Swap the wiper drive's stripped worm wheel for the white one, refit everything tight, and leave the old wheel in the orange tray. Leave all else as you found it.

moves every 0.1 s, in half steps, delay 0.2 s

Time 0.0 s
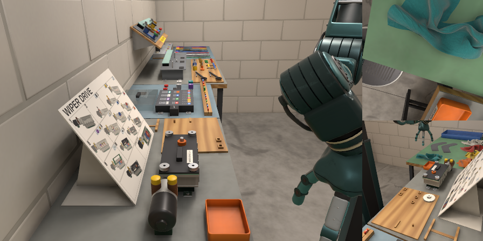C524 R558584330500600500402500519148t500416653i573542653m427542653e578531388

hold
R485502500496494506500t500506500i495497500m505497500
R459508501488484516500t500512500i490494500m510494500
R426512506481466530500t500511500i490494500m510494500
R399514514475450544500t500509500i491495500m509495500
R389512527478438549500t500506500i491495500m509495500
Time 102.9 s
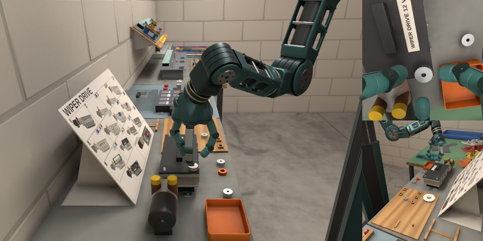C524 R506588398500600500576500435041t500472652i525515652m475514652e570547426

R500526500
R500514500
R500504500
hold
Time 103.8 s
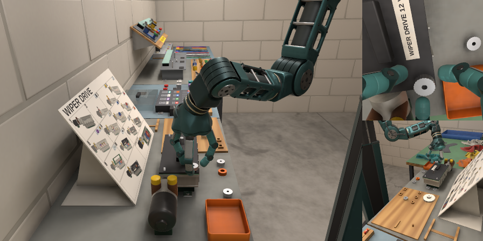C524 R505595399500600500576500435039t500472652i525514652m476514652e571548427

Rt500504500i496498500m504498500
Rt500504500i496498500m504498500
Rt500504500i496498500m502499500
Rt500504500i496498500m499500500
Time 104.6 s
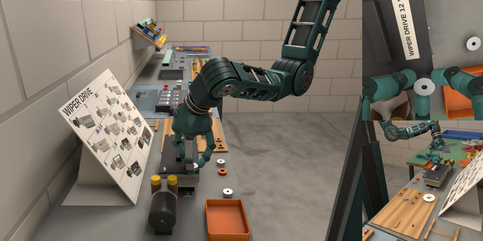C524 R505595399500600500576500435023t500483653i517510653m480512653e570548427

Rt500523485i469482477m532482478
Rt500518489i474485483m525485484
R500498500500480500500
R501498497500442500500
R501498497498416501500
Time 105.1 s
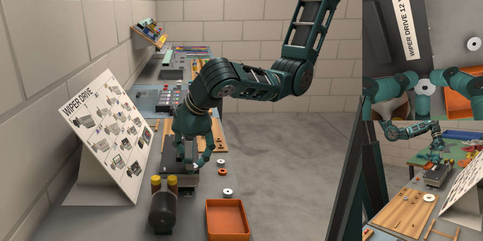C524 R505596399500600500576500435018t500485651i516509652m483510652e571548427

R501498497498408501500t500519489i473485481m526485483
R502498499500406500500t500522487i470483478m529483480
R504498498500406500500t500524485i468481475m532482476
R504498498498426501500t500525484i467481473m534481474
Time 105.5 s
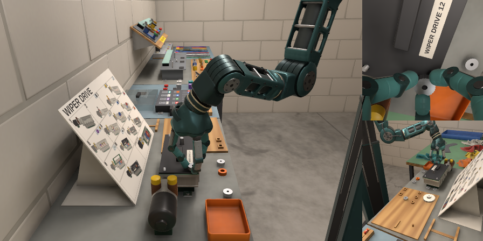C524 R505595398500600500598500482018t500485651i515509652m483510652e576550432

R504498500498462501500
R503498501
hold
hold
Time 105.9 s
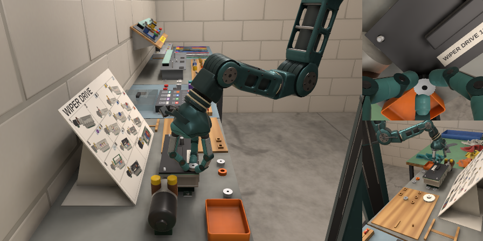C524 R505595398500600500594500533018t500485651i515509651m483510652e578551436

Rt500513493i482489489m519490490
Rt500500501i499500500m501500500
Rt500499500i501500500m499500500
Rt500499500i501501500m499501500
Rt500499499m499501500
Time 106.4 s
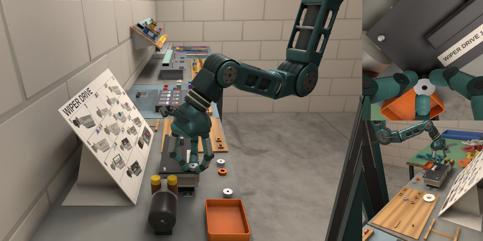C524 R505595398500600500595500533020t500484652i516509652m482510652e578551436

Rt500498499i502501499m498501499
Rt500490500i508504500m493504500
Rt500488500m494503500
Rt500492501m497502501
hold
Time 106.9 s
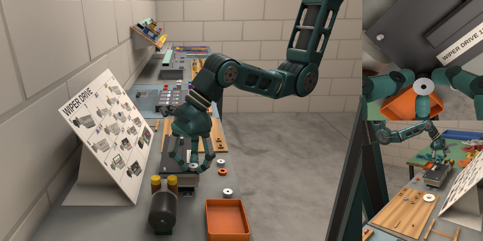C524 R505595398500600500595500533029t500479651i519511652m479512652e578551436

R500498500500522500500
R501496502500560500500
R501496502500588500500
R500496500500598500500
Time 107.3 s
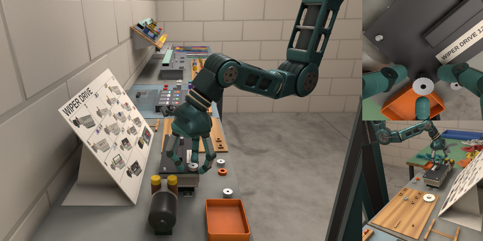C524 R505595398500600500596500527041t500471652i525514652m475514653e578551435

R511498504500600500500
R531502510502598499500
R537504499502598499500
R525502472500598500500
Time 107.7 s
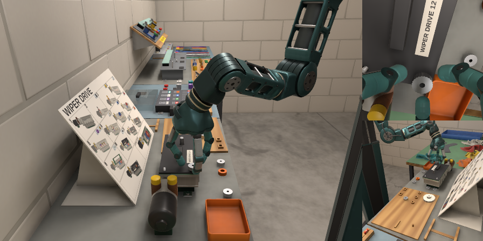C524 R506595399500600499591500459041t500471652i525514652m475514653e575550430

R508500468500554500500
R493500490502476499500
R489500505499422498500
R488500503497402499500t500503499
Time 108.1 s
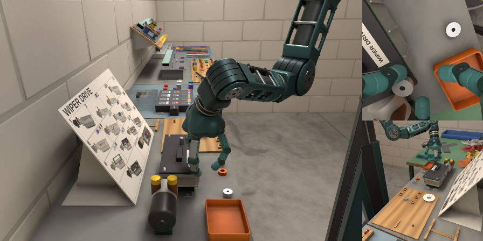C524 R512595396499600500551500414042t500470653i525514652m475514653e570547424

R492498497498398501500t500504499
R500500489498396501500t500505499
R510500489498398501500t500507498
R522500495498398501500
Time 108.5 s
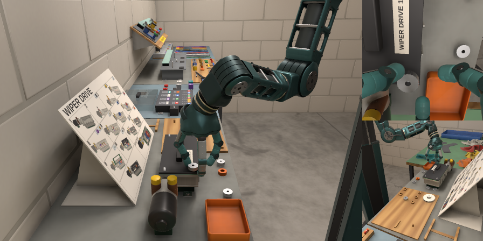C524 R510595397501600501592499461043t500467653i525514652m475514653e576550430

R515500494498442501500t500510497
R493500479498520501500t500511497
R473500488498576501500t500510497
R464500518500596500500
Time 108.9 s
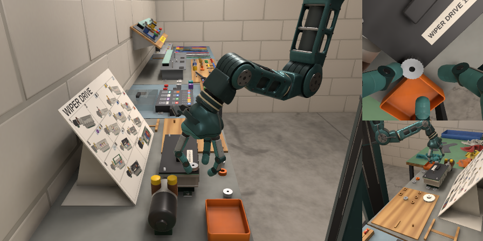C524 R511595395500600501598499521043t500467653i525514652m475514653e582552436

R483500536500598500500t500501500
R520500535500598500500t500499501
R535498511501598502500t500498501
R526498475503598501500t500497501
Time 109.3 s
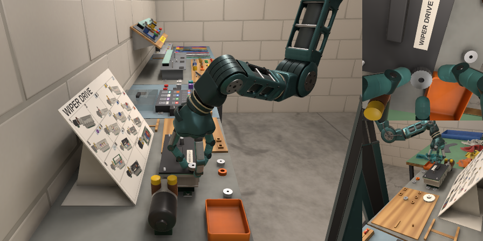C524 R507595397501600500591499459037t500476651i525514652m475514653e574550430

R507498466t500497501
R492500486499478498500t500497501
R486502504499420498500
R486500504498400501500
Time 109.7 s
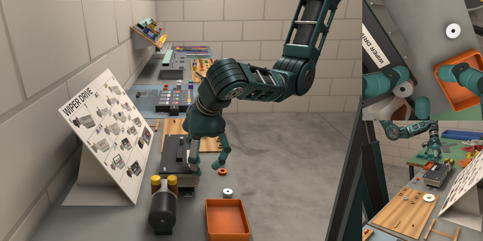C524 R512595396499600500551501414040t500472652i525514652m475514653e570547423

R494500496498398501500
R501500488498398501500t500504499
R510500487498398501500
R522500495497396499500t500507498
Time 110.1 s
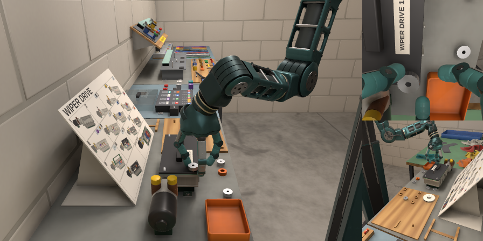C524 R510595398501600501592500461043t500467654i525514652m475514653e576550430

R514500492498442501500t500509497
R491500480498520501500t500510497
R473500488498576501500t500509497
R465498515498596501500t500506498
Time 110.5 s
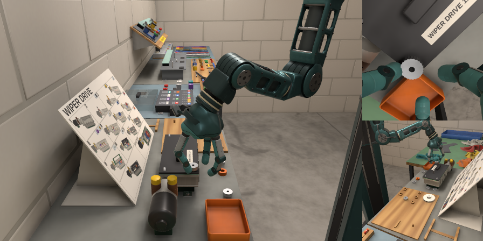C524 R511595395500600501598499521043t500467653i525514652m475514653e582552436

R484500533500598500500t500501500
R520500535500598500500t500499501
R534498522501576502500t500497501
R522498510501538502500t500497501
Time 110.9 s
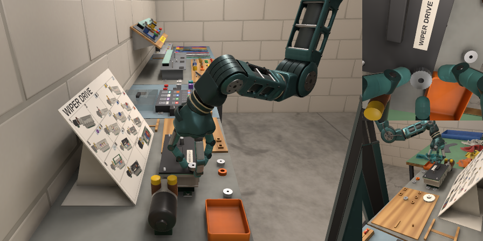C524 R507595398501600500587499451038t500475651i525514652m475514653e574549429

hold
hold
Rt500499500
hold
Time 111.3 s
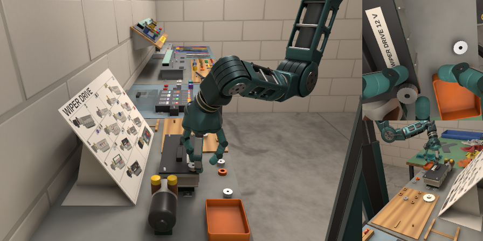C524 R511595401499600500572500430040t500472652i525514652m475514653e575549429

R500500496500506500500
R504500479500540500500
R505498463500564500500
R498498477500514500500
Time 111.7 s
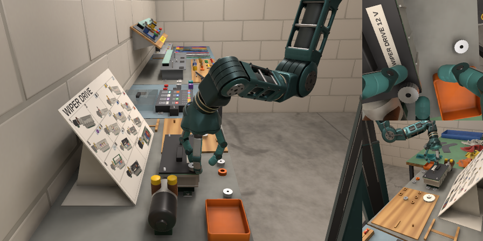C524 R511595400500600500571500429041t500471652i525514652m475514653e574549428

R491500500501444497500
R487500506499406498500
R489500500498398501500t500504499
R498500495496398502500
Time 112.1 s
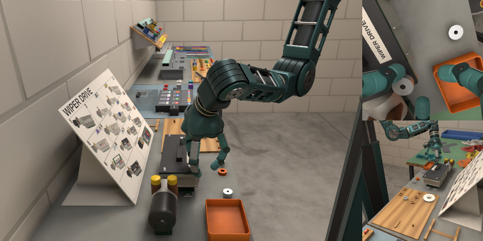C524 R511595396501600501565500424043t500468653i525514652m475514653e572548425

R506500489498398501500t500506499
R516500493498396501500t500508499
R523500497498410501500t500510498
R504500489499480503500
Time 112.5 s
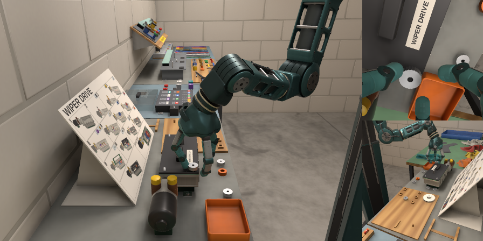C524 R510595396501600500600499497044t500466654i525514652m475514653e580552435

R479500483501554502500t500510497
R466500502500590500500
R469500529500598500500t500503499
R500500539500600500500t500500499
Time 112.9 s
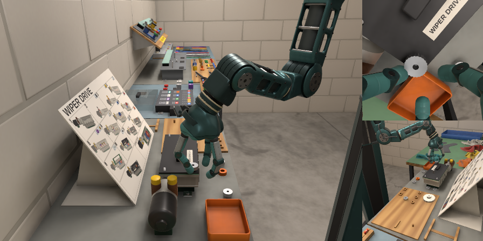C524 R510595394500600500600500504039t500474652i525514652m475514653e579551433

R532498528501600502500t500499500
R534498494501598502500t500496501
R520498467502584499500
R500498476502516499500t500496501
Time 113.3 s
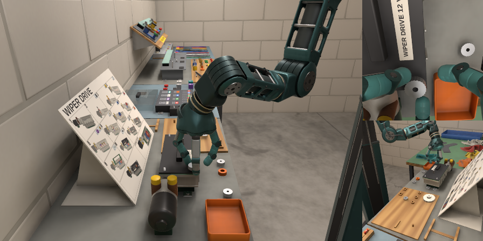C524 R509595399500600500577500436037t500476651i525514652m475514653e574549429

R488500497500444500500
R485500505497408499500
R489500500497398499500t500502500
R497500493498396501500
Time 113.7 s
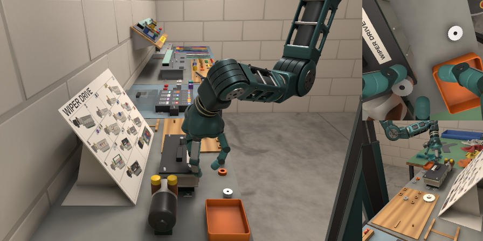C524 R511595396500600501565500424042t500469653i525514652m475514653e572548426

R506500489498398501500t500505499
R516500491498398501500
R522500495498410501500t500509498
R505500487498478501500
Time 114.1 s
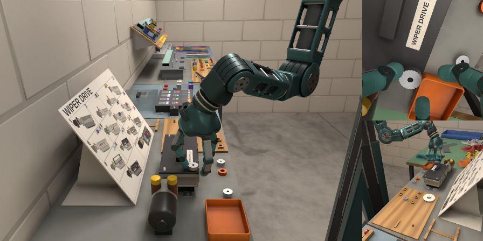C524 R510595397501600501599499487044t500466654i525514652m475514653e578551433

R480500480498554501500t500510497
R468500501498590501500
R471498528501598502500
R501500537502600499500t500499500
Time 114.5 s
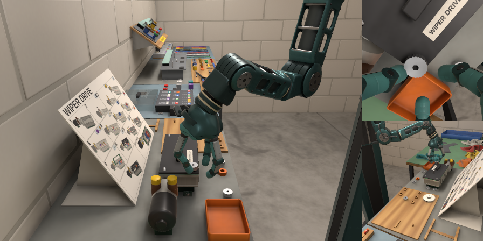C524 R510595394501600500600499504039t500473652i525514652m475514653e578551433

R531500526500600500500
R533498494501598502500t500497501
R519498468501584502500t500497501
R499498474500516500500
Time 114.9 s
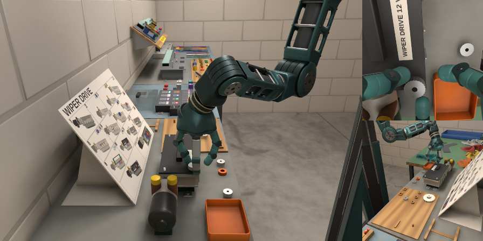C524 R509595399501600500577499436038t500475651i525514652m475514653e574549429

R489502496501442497500
R487500506499406498500
R488498499496398502500
R496500491496398502500
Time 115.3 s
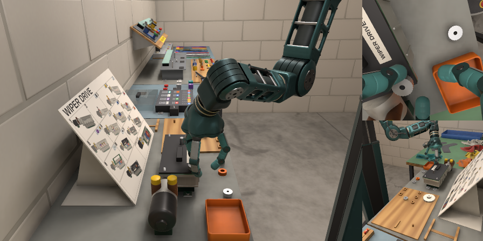C524 R511595397501600501572500431042t500469653i525514652m475514653e573549427

R505500487498398501500t500504499
R516500491498398501500t500506499
R522500495498410501500t500508498
R505500487498480501500t500510498
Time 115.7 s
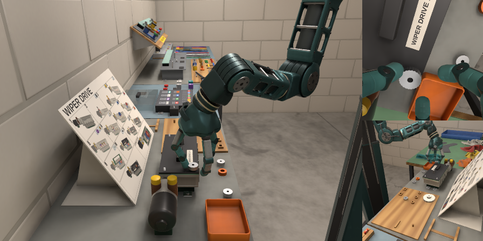C524 R510595397501600501599499487044t500466654i525514652m475514653e578551433

R480500480498554501500t500510497
R467500499500590500500t500508498
R471500528500598500500
R501500537500598500500t500501500
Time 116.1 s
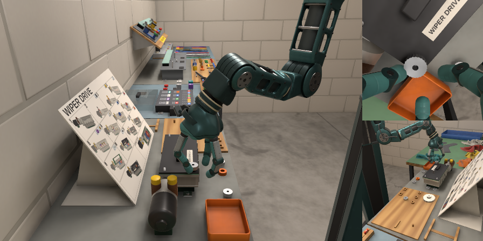C524 R510595394501600500600499504040t500473652i525514652m475514653e579551433

R530498528501592502500t500499500
R529496516501558502500t500497501
Rt500496501
hold
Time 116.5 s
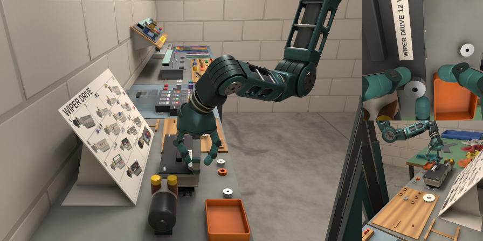C524 R509595400500600500578500437038t500475651i525514652m475514653e574549429

R498502496
R499502494500506500500t500499500
R503500477500540500500
R506500464500564500500
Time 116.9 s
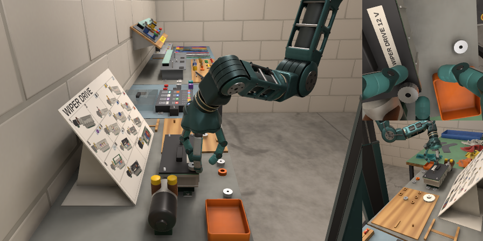C524 R511595400500600500572500430040t500472652i525514652m475514653e574549429

R498500477500514500500
R491500500500444500500
R487498506499406498500
R489498500498398501500t500503499
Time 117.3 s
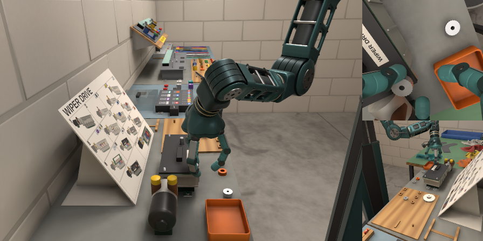C524 R511595396500600500554500416042t500469653i525514652m475514653e570547424

R495500493498398501500t500505499
R504500489498398501500t500506499
R516500493498398501500t500507498
R523500497498412501500t500509498
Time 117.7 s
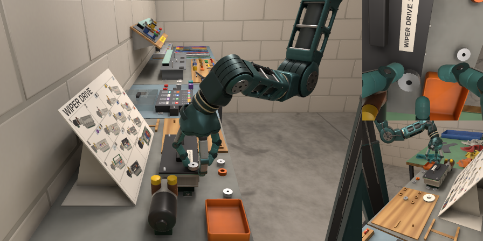C524 R510595397501600500595499469044t500467653i525514652m475514653e577550431

R506500489498480501500t500510498
R481500482500552500500t500509498
R466500502501590502500t500507498
R469498529501598502500
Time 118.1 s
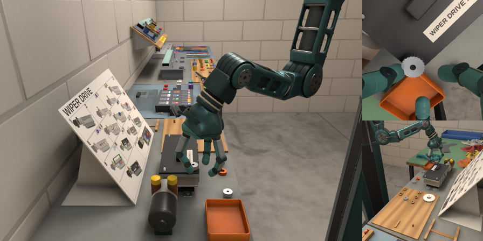C524 R511595394501600500599499512040t500472653i525514652m475514653e578551433

R499500538500598500500t500500499
R532500528500598500500t500499500
R534498494501598502500t500496501
R518498466503586501500
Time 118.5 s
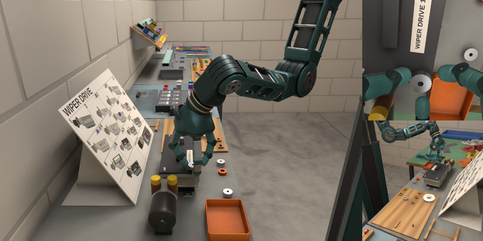C524 R507595398501600500587499451037t500476651i525514652m475514653e574549429

R499498474502518499500t500497501
R488500499499444498500
R485500506497406499500
R488498499498398501500
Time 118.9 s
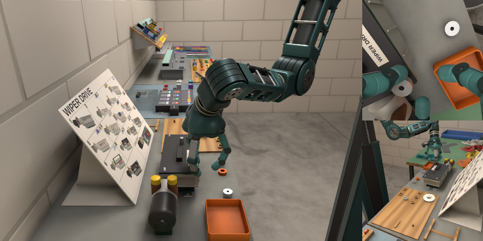C524 R512595396500600501554501416041t500471653i525514652m475514653e570547424

R496500491498396501500
R505500487498398501500t500504499
R517500490498398501500t500506498
R523500497498410501500t500508498
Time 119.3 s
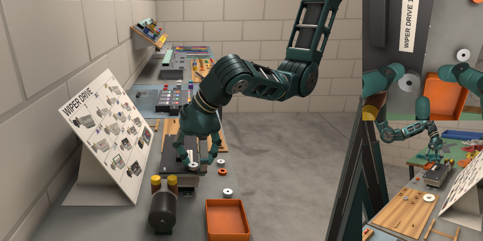C524 R510595397501600501598499478044t500466654i525514652m475514653e578551433

R503500488498480501500t500510497
R480500480498554501500
R468500501498590501500t500507498
R469498529501598502500
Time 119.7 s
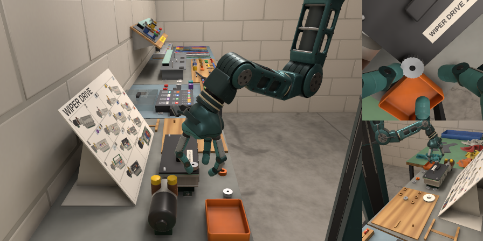C524 R511595395501600501598499518042t500469653i525514652m475514653e581552435

R499500538501598502500t500500501
R531500526500598500500t500498501
R534498494500598500500t500496501
R518496466500584500500
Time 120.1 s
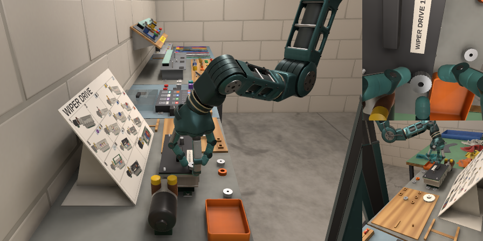C524 R507595398500600500587500451038t500475651i525514652m475514653e574549429

R499498474502516499500
R489502496502444499500
R486502504498408501500
R488498499496398500500
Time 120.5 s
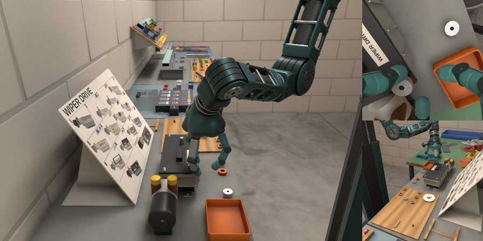C524 R511595396501600501559500419041t500470653i525514652m475514653e572548425

R497498493497396499500t500504499
R505500487498398501500t500505499
R516500491498398501500t500507498
R522500495498412501500t500509498
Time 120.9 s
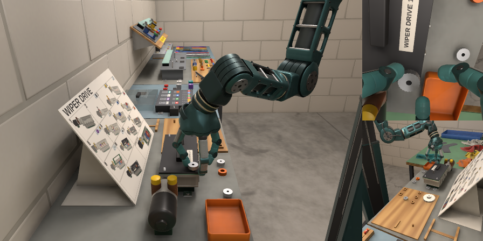C524 R510595397501600500595499470044t500467654i525514652m475514653e577550431

R505500487498478501500t500510497
R480500480498552501500t500510497
R468500501499590503500
R469500529501598502500
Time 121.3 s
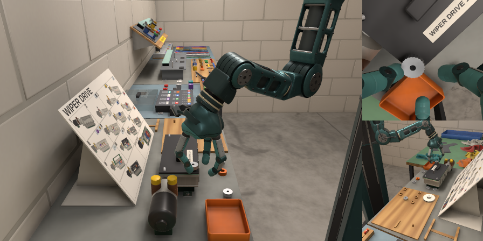C524 R511595394501600500599499512040t500472652i525514652m475514653e578551433

R501500537500600500500t500499501
R531498530500592500500t500498501
R529496516501558502500t500496501
R512498503
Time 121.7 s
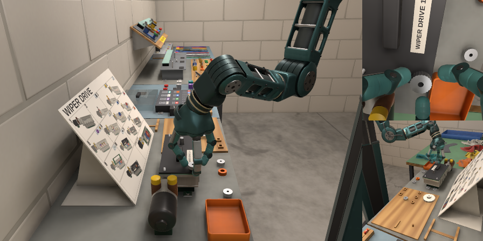C524 R507595398501600500587499451038t500476651i525514652m475514653e574549429

hold
hold
hold
hold
